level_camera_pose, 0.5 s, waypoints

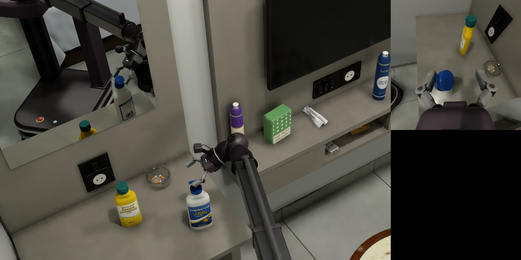R -161 1422 1255, -84 52 -17, -26 -12 96, 70. Camera 1661, -7 69 72, 100 10 0
R460855564416552483474488596070

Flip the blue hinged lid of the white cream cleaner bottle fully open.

R457854572414549483479498598070
